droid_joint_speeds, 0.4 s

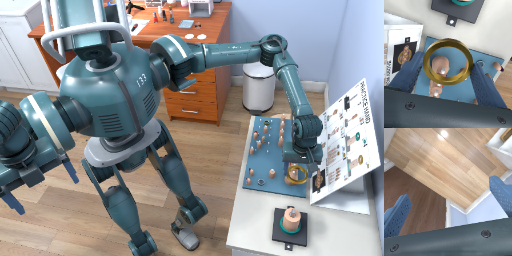R joints -5 125 39 117 -45 98 -136, 306 -282 490, 0 0 -100, 0 100 0, 110. L joints 90 62 -104 91 -90 76 -17, 476 365 172, -1 0 -100, -73 -69 1, 66. Torso joints 404. Base. Camera 837 -217 1036, -61 36 -70, 59 80 -10

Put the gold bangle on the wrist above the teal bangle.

[0.00, 0.00, 0.00, 0.00, 0.00, 0.00, 0.00, 0.00, -0.17, -0.65, 0.05, -0.53, 0.04, -0.09, -0.01, 0.46, 0.000, 0.000, 0.000, 0.000]
